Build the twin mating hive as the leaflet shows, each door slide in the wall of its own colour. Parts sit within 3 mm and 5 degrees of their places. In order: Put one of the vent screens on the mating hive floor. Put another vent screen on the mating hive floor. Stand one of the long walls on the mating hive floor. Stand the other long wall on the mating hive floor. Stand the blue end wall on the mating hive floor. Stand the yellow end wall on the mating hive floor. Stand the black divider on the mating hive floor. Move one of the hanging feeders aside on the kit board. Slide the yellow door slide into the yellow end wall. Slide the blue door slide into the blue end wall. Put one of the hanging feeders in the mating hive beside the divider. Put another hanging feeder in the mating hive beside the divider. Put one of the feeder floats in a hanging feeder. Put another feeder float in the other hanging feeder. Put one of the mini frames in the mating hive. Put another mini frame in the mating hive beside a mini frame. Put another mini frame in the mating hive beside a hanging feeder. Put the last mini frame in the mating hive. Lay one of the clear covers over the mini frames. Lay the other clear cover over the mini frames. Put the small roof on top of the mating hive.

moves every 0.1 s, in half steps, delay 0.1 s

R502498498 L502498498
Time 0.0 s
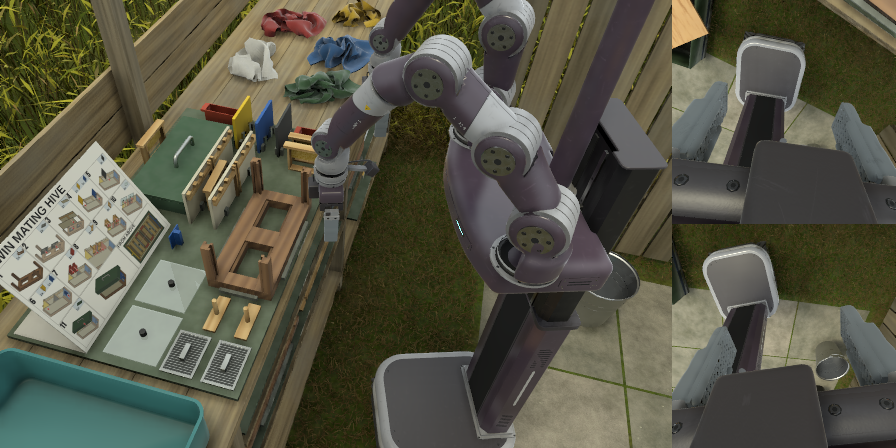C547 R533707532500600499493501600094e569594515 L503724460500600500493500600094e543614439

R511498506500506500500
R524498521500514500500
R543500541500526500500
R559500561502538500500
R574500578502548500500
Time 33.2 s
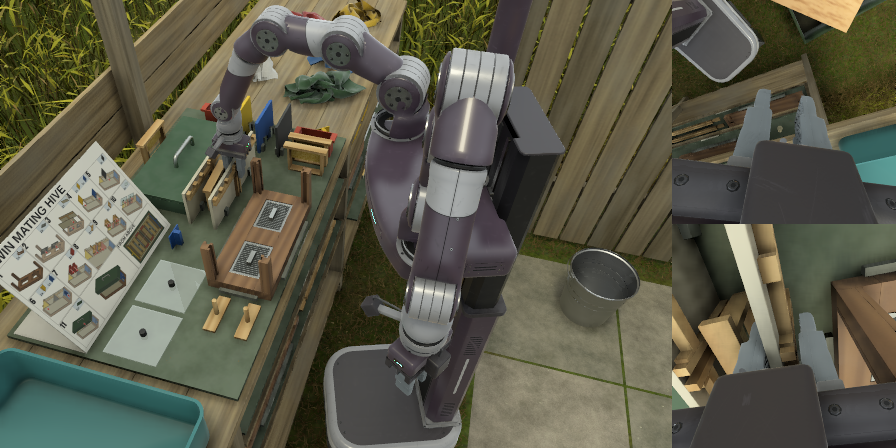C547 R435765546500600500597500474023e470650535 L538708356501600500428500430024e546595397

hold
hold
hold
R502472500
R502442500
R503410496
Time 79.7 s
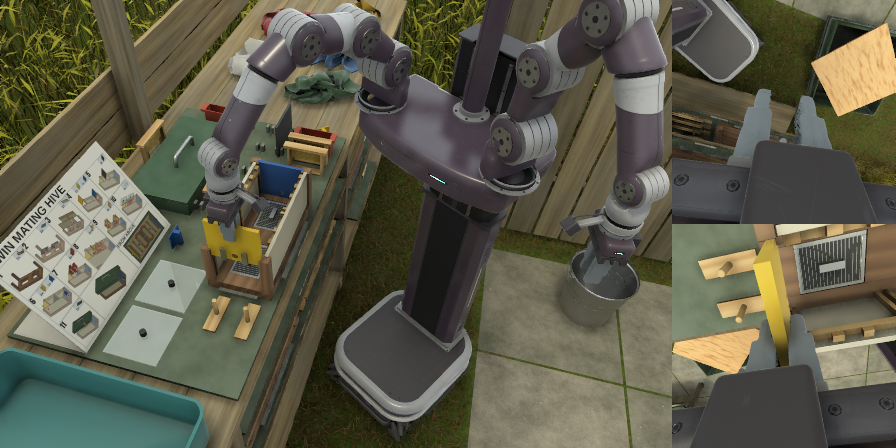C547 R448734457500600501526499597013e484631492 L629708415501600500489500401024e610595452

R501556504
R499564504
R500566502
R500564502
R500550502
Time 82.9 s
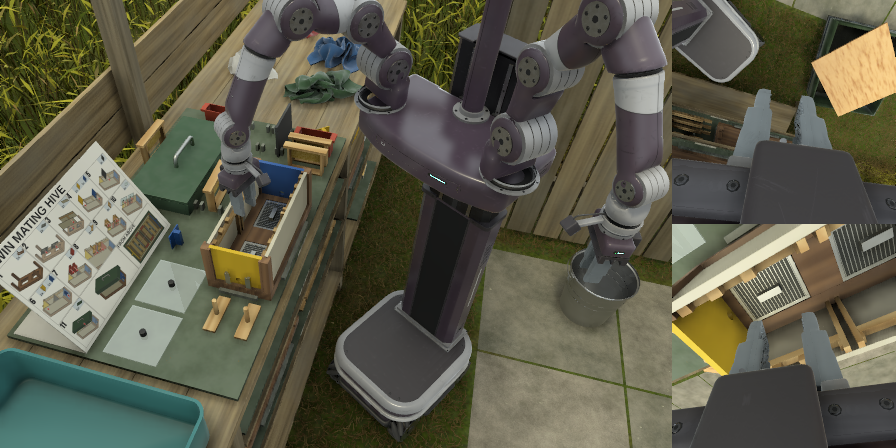C547 R453739492505600496559501581032e480623511 L629708415501600500489500401024e610595452

R518500634497542493500
R518500632497542495500
R518500632497540495500
R518502634497540495500
R518502632497540495500
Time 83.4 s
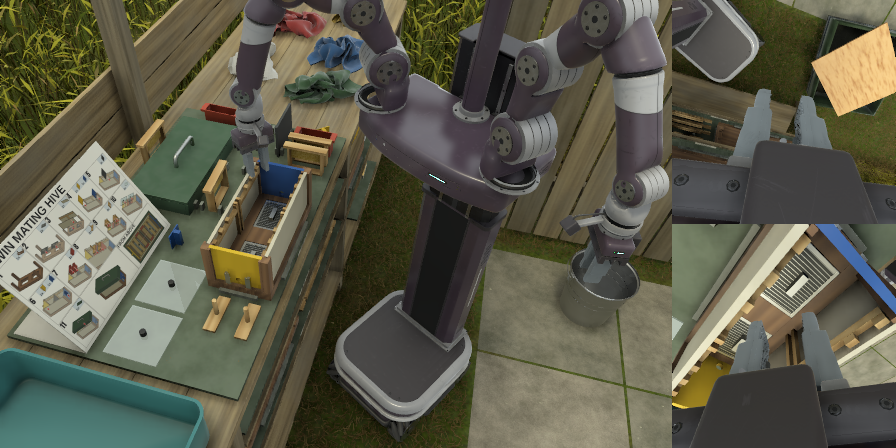C547 R457739526507599489584500554032e478619535 L629708415501600500489500401024e610595452

R517502632496540497500
R516502634496540497500
R517502632496540497500
R517500630496540497500
R517500632496542499500
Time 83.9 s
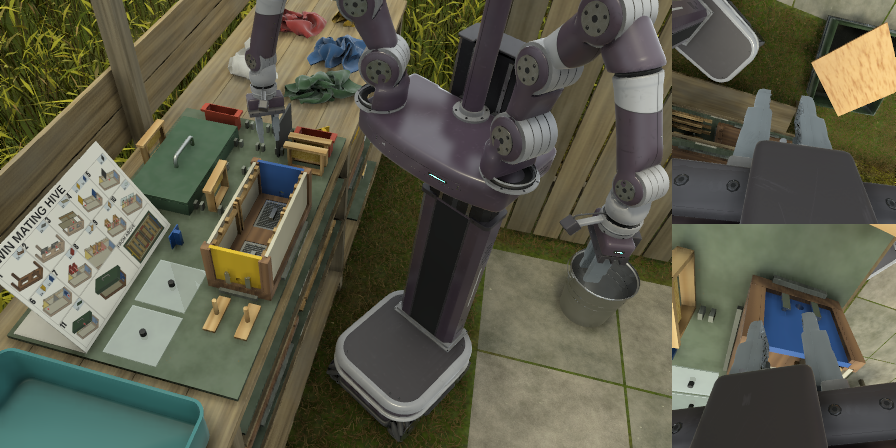C547 R461739560503598481598501520032e482619561 L629708415501600500489500401024e610595452

R515502631496540499500
R514504633494540499500
R515510631496540499500
R513522621496538499500
R511532600498532502500
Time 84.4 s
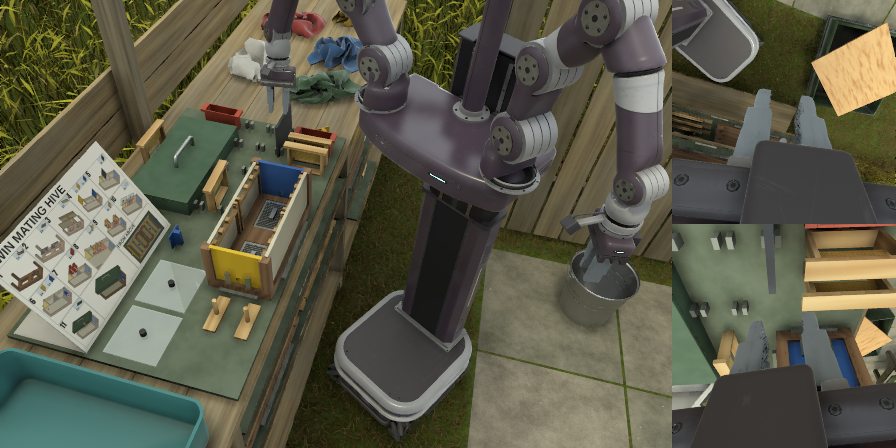C547 R464741594496597475599500484032e489626584 L630708416501600500489500401024e610595452

R509542569500520502500
R505544538500512500500
R501530515
hold
hold
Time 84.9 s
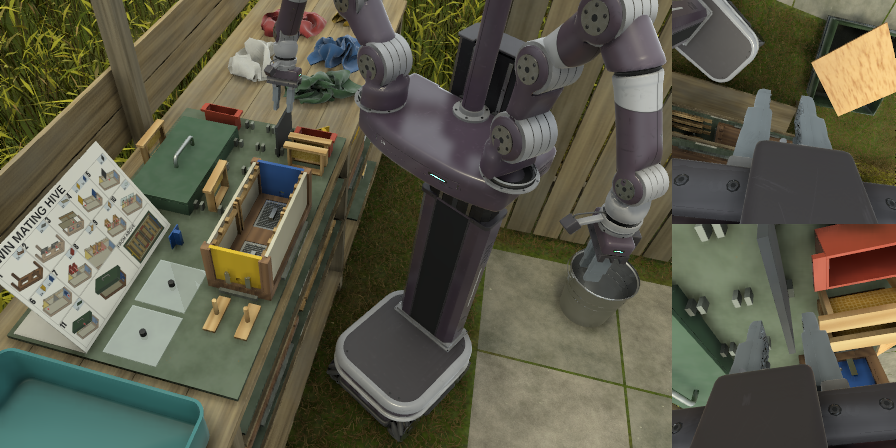C547 R465749604493596474597500474032e490635592 L629708416501600500489500401024e610595452

hold
hold
hold
R498500498
R499500496
hold
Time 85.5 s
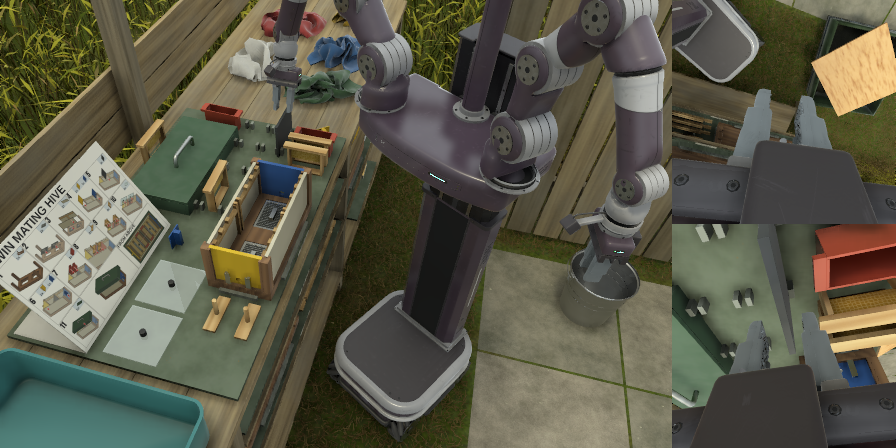C547 R465749604493597475597500474032e490635592 L629708416501600500489500401024e610595452

hold
R500498498
hold
R500508498
R500528498
R500542498
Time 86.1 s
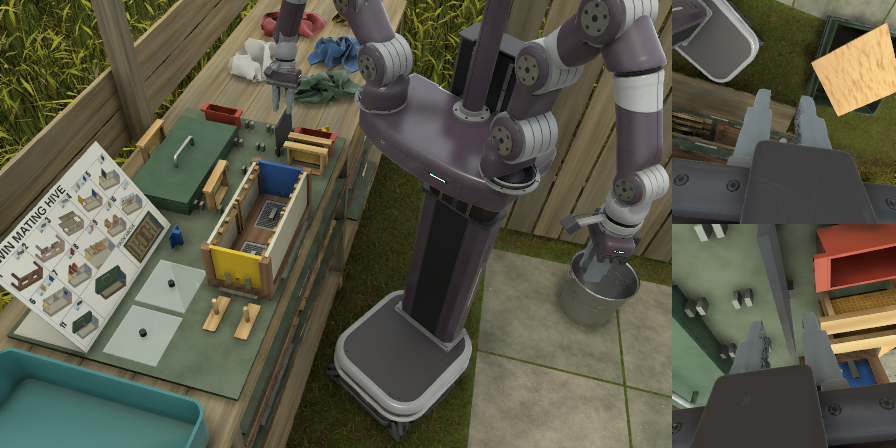C547 R465752603493597475597500474032e489637593 L630708416501600500489500401024e610595452

R500544498
R500542498
R500536500
R500524498
hold
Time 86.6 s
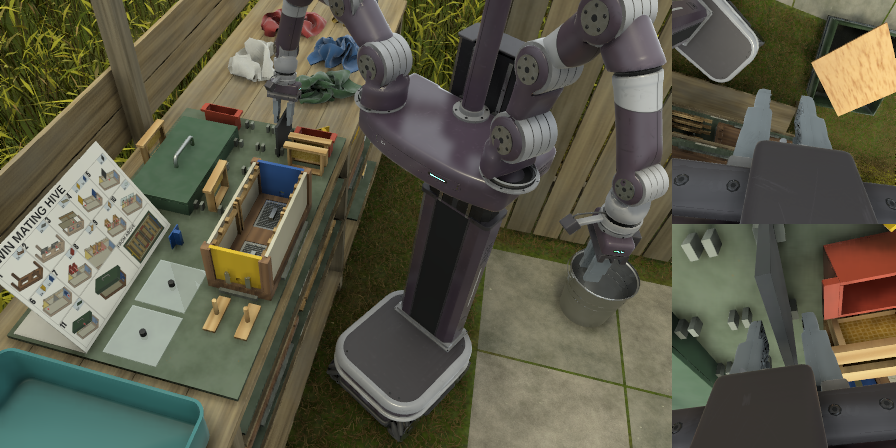C547 R465762604493596475597500474032e488646595 L629708416501600500489500401024e610595452

hold
hold
R500498498500500500468
hold
hold
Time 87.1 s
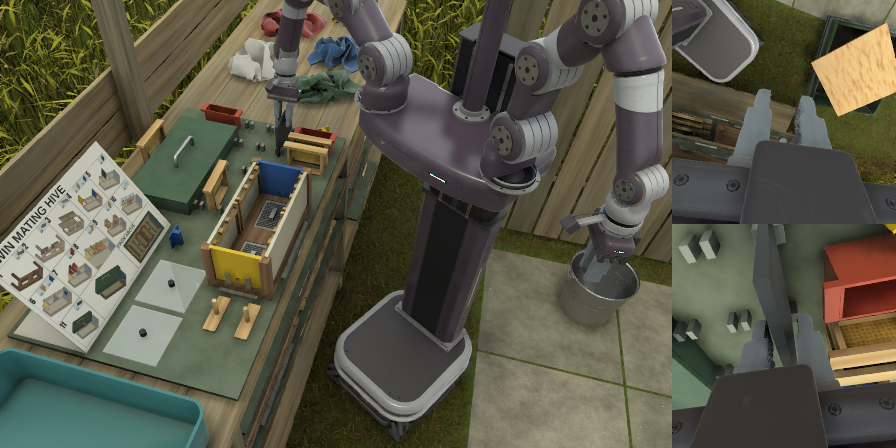C547 R465763603493596475597500474012e487646595 L629708416501600500489500401024e610595452

hold
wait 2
R500472500
R500442500
R500412498
R502394492500498500500
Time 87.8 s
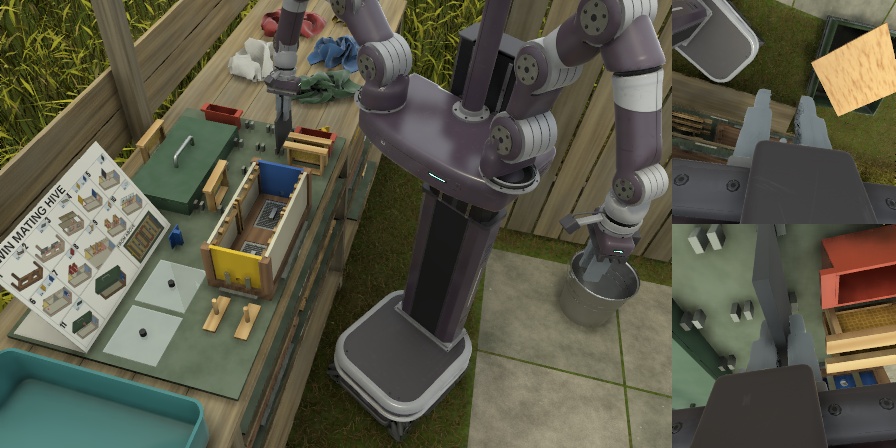C547 R464752603493597475597501474012e490637592 L629708416501600500489500401024e610595452

R500390471498490500500
R498400447498478498500
R497420414499466496500
R494438389499456494500
R493452370499448494500
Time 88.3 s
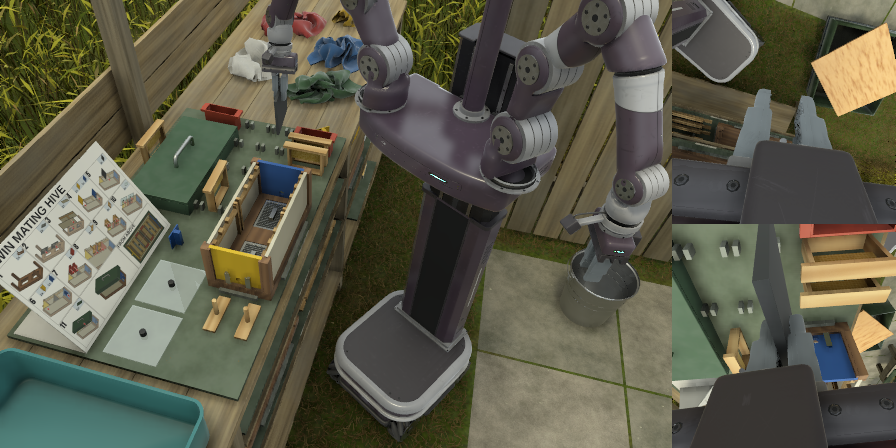C547 R464730587500597475600499496012e492617576 L630708416501600500489500401024e610595452

R494464366499446496500
R496468367499446496500
R496468369499446496500
R494468366501446494500
R494470366501446496500
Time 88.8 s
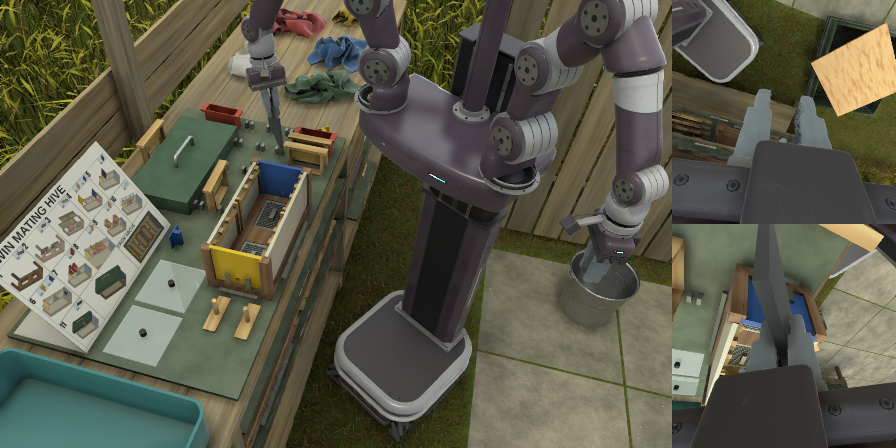C547 R463721553516597481590493543012e489608553 L629708416501600500489500401024e610595452

R493470370501446496500
R494470368501446496500
R492470368501446496500
R493470370501446496500
R491476370501446496500
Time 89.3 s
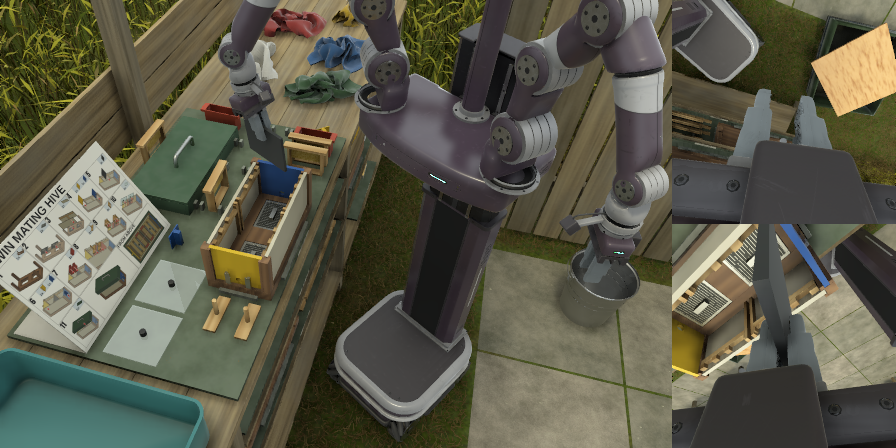C547 R461714519526597495559489580012e489606531 L629708415501600500489500401024e610595452

R491486374503448496500
R491510392502456498500
R495532413500464500500
R496548448498478500500
R498550477498490500500
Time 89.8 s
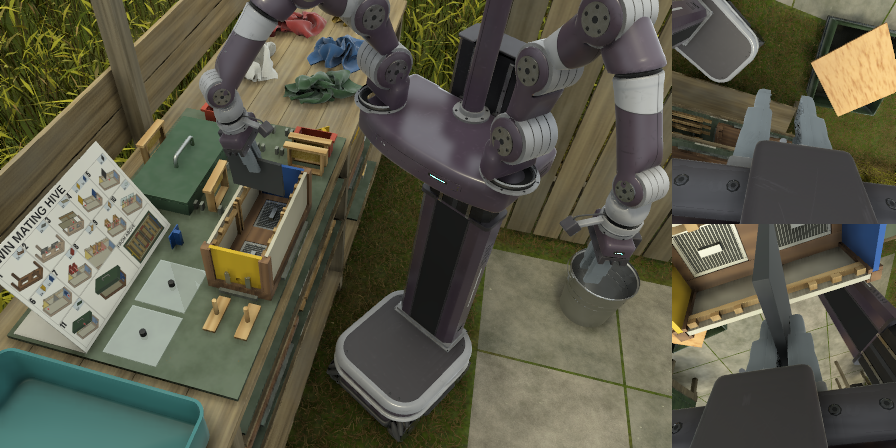C547 R459718494527596507527486595012e485614513 L629708415501600500489500401024e610595452

R501534494
R500512500
hold
R502498500500498500500
R502500500
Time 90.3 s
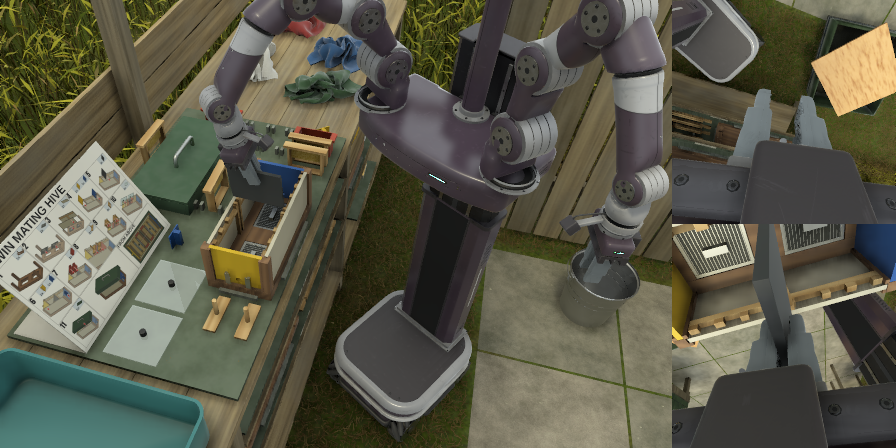C547 R459722493527596507525486596012e483617512 L629708415501600500489500401024e610595452

R502510502
R502518502498500500500
R502518502
R502510502
R504504501
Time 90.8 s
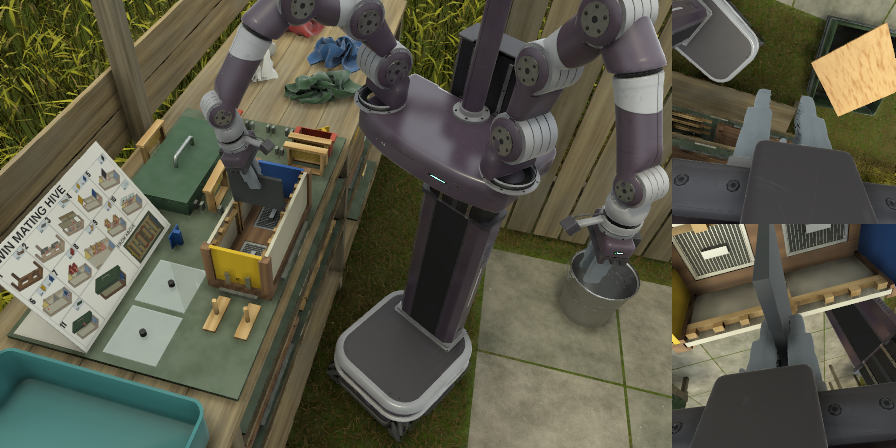C547 R459726493527596506525487596012e482619511 L629708415501600500489500401024e610595452

R506502499
R506500499
R502500498
R500500498498500500500
R500502498
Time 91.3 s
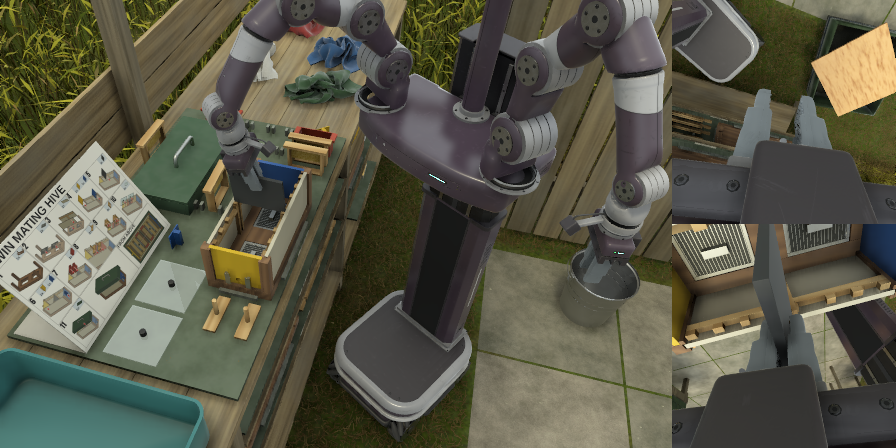C547 R460727493527596506525487596012e482619511 L629708415501600500489500401024e610595452

R501502504492500500500
R502504511487500502500
R501508515484500501500
R503512517485500501500
R501516515489502502500
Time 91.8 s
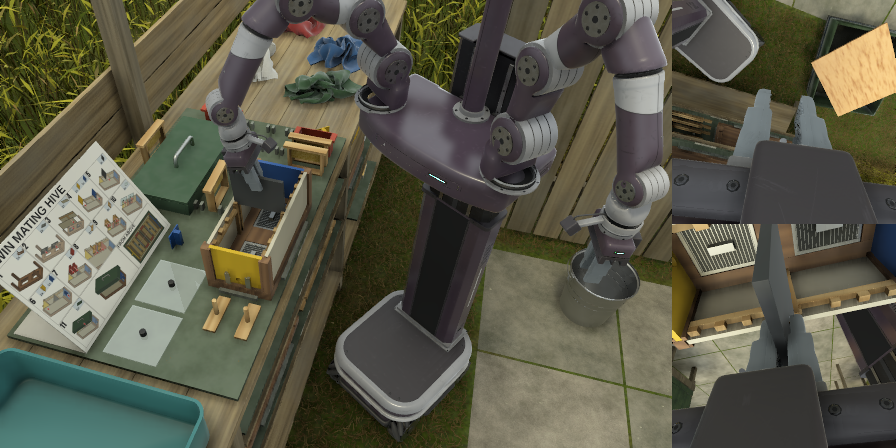C547 R460729495526596496525497597012e481619515 L629708415501600500489500401024e610595452

R500520510493502503500
R501514506
hold
hold
hold
hold
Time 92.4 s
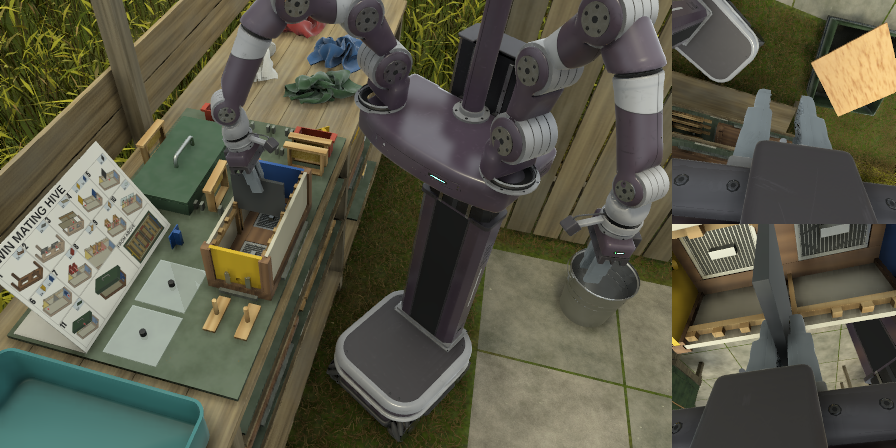C547 R460732496525597493526501597012e480620516 L629708415501600500489500401024e610595452

hold
R502498502
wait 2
R502520502
R504542503
R502560502
R500566502
R500568502498500500500
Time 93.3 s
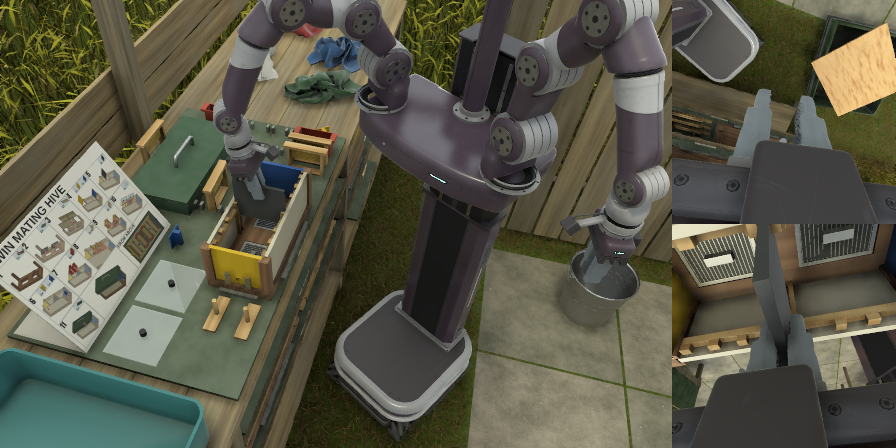C547 R460741496525597493526500597012e475628514 L629708415501600500489500401024e610595452

R500564502
R502550502
R502536502
R502518502
hold
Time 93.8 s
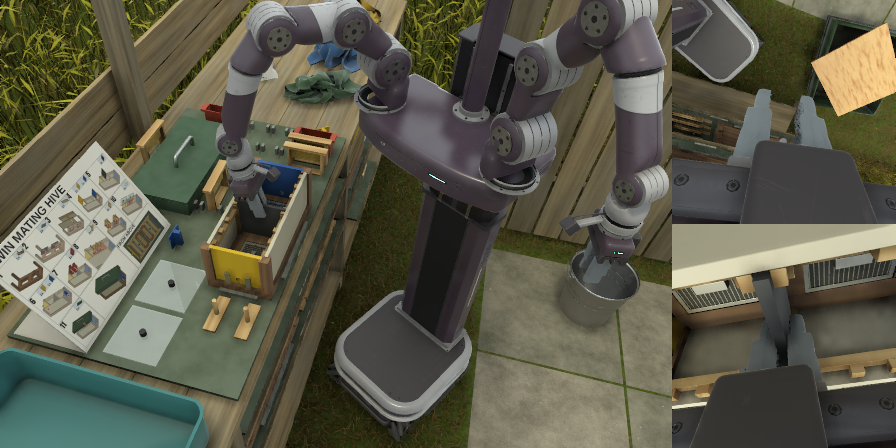C547 R460755496526596492526501597012e471638512 L629708415501600500489500401024e610595452

hold
hold
R502500502500500500513
hold
hold
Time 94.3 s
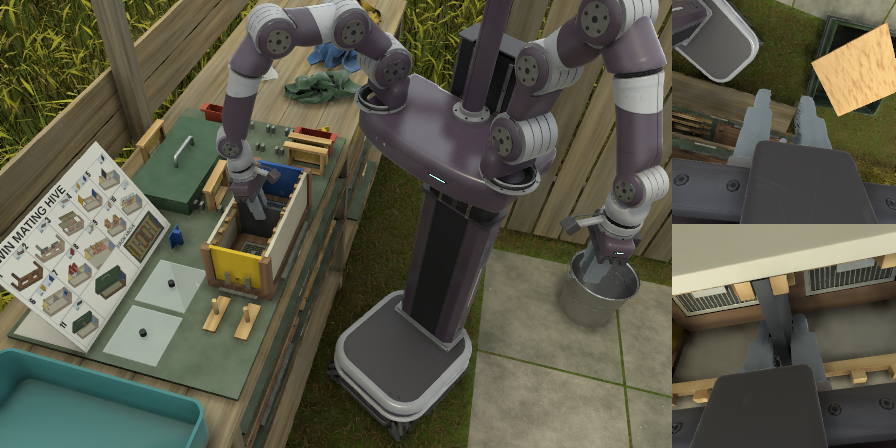C547 R460755496526596492526501597025e471638512 L629708415501600500489500401024e610595452

hold
hold
hold
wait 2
R502472502
R501444504
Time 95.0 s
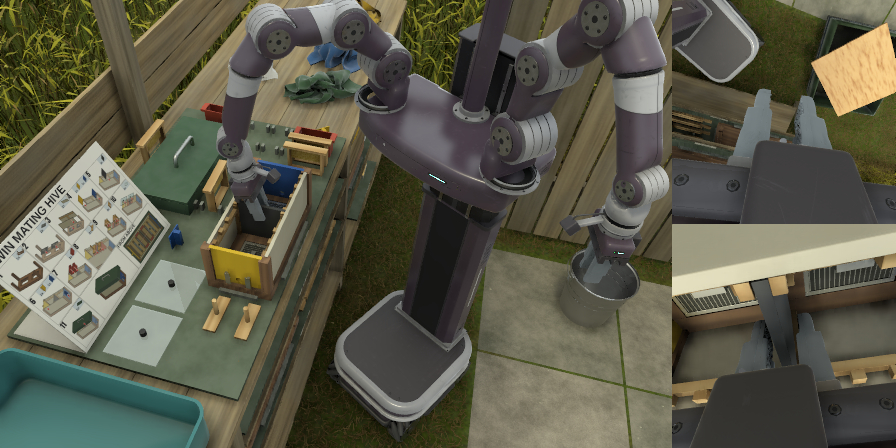C547 R460753496526596492526501597025e472636512 L629708415501600500489500401024e610595452

R504434511
R510438522
R518454555
R527470587500500500496
R536488615
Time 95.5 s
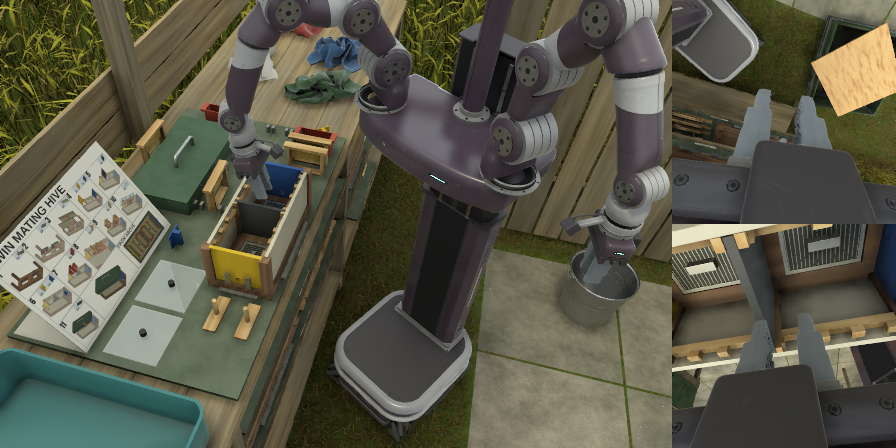C547 R463740506525597492526502597021e477623521 L629708415501600500489500401024e610595452

R541498631
R543504633
R543506633
R543508633504498499500
R543510633
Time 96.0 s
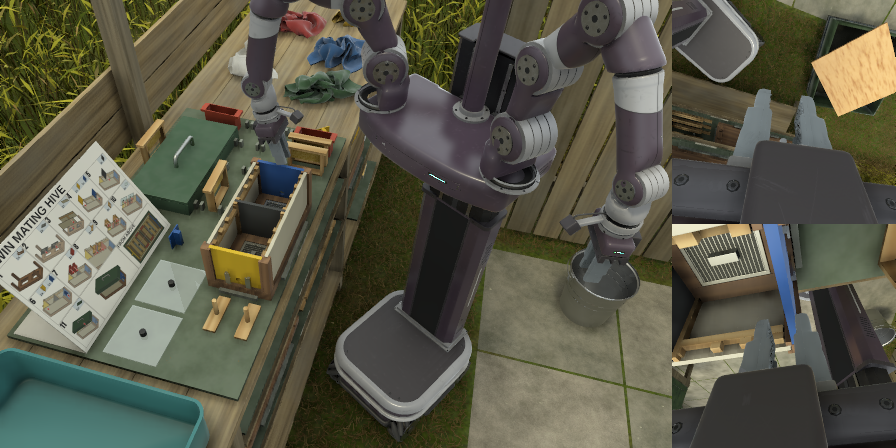C547 R474741541525597491526502597021e479620544 L629708415501600500489500401024e610595452

R543510631
R543510633
R543508631
R543510633504500501500
R541518631
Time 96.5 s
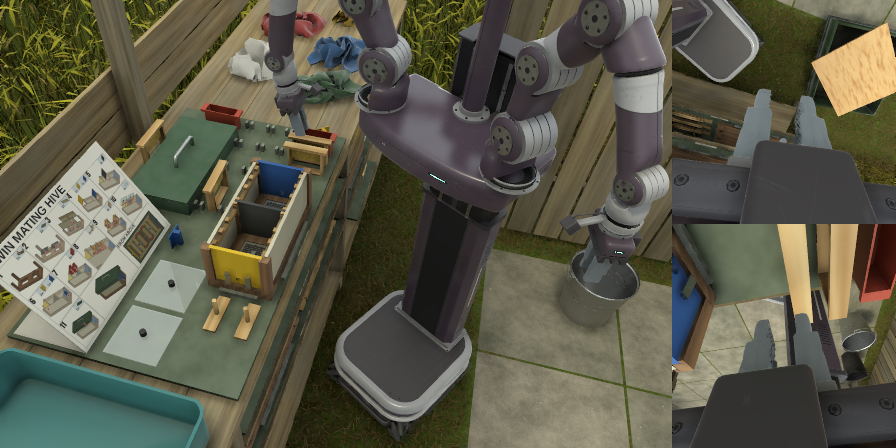C547 R485744575524597492526502597021e486622570 L629708416501600500489500401024e610595452

R540528628
R535548613
R528568593
R517572558
R509560526
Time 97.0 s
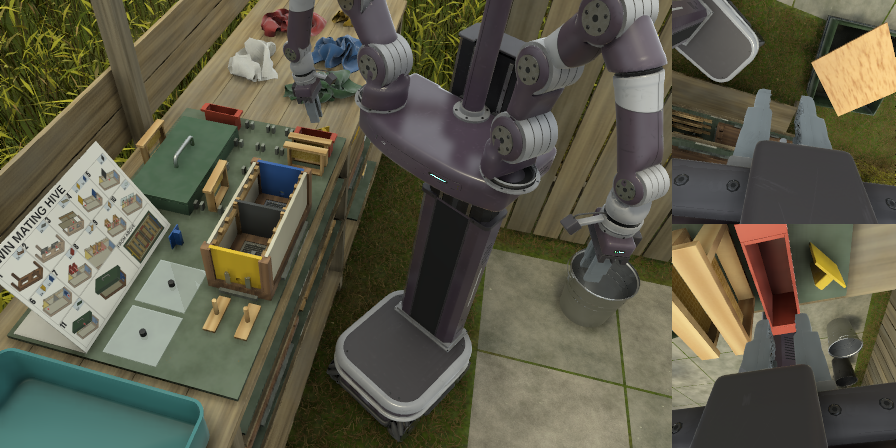C547 R493757601524597492526501596021e491636590 L630708416501600500489500401024e610595452

R502536509
hold
hold
hold
hold
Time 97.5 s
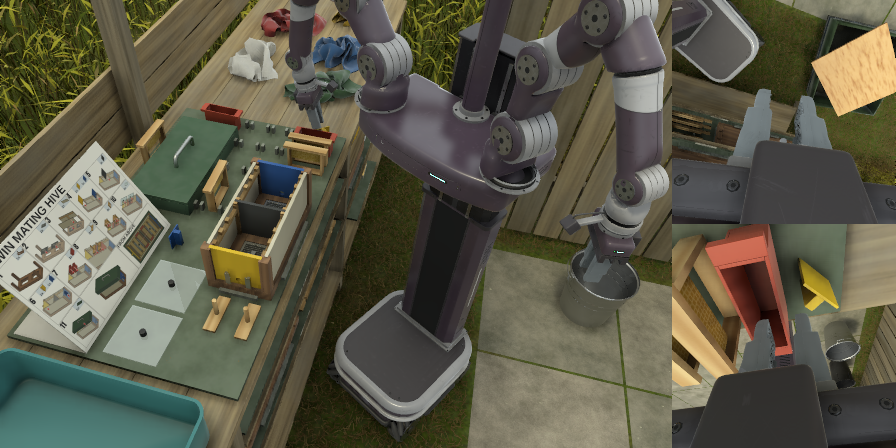C547 R493762602525597493526500597021e490640591 L630708416501600500489500401024e610595452

hold
R498500498
R499500496
hold
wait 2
R500518498
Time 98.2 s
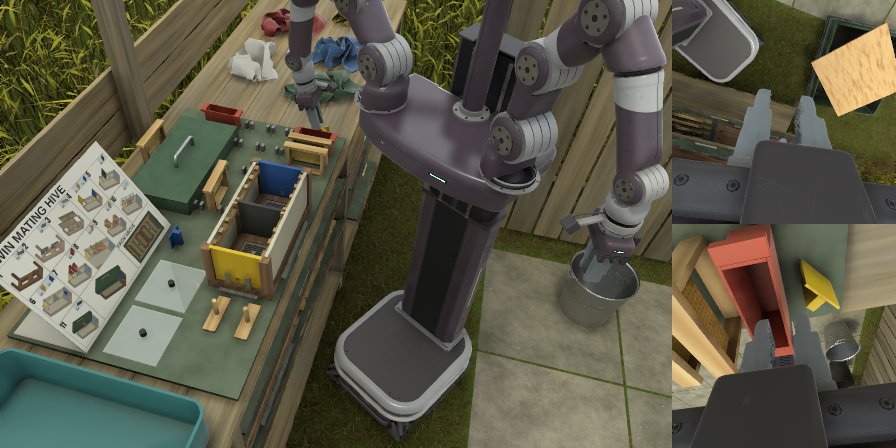C547 R493762602525597494526500597021e490641591 L630708416501600500489500401024e610595452

R500536498
R500540500
R500532502
R500520500
hold
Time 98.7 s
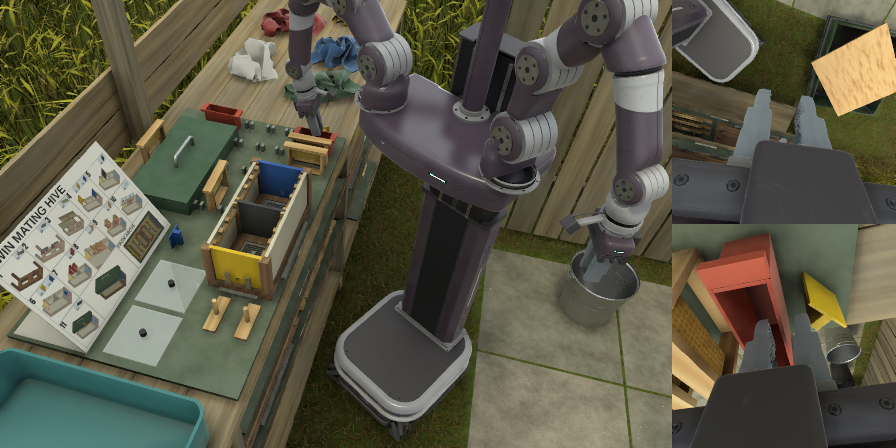C547 R493770603525597493526500597021e489648593 L629708416501600500489500401024e610595452

hold
hold
R500498498500500500479
hold
hold
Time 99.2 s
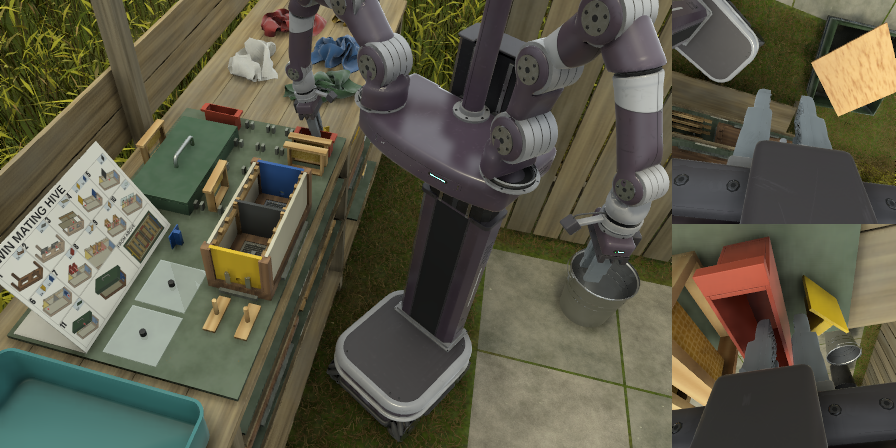C547 R493770602525597493526500597002e489648593 L630708416501600500489500401024e610595452

hold
hold
hold
R500472500
R500442500
R500414500
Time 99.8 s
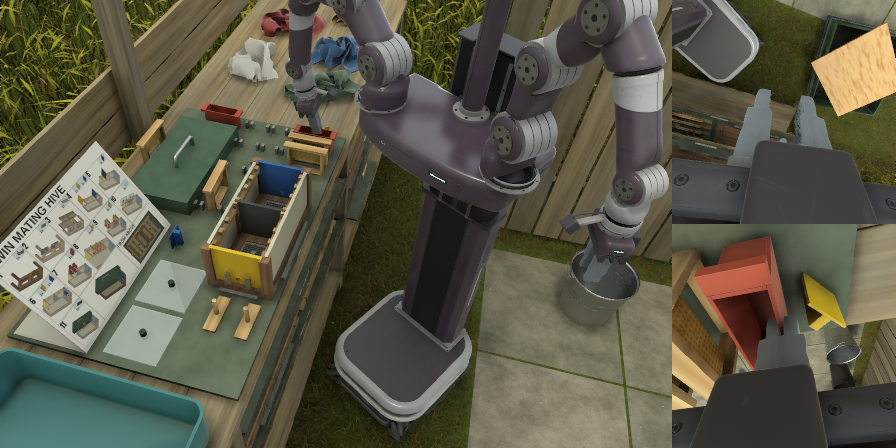C547 R493765603524597494526500597002e490643592 L629708416501600500489500401024e610595452

R500400498
R501410496
R501430494
R495456483
R489474465
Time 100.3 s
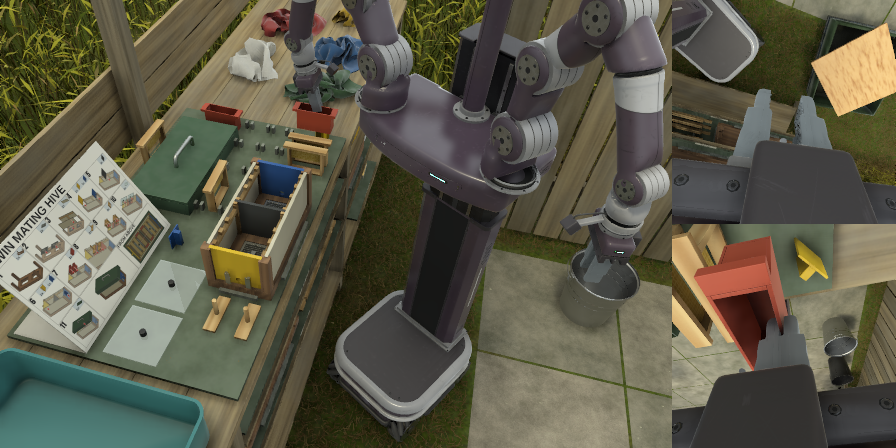C547 R492745601524597494526500597002e494626585 L630708416501600500489500401024e610595452

R478482435
R470482406
R464484385
R462492376
R463516380
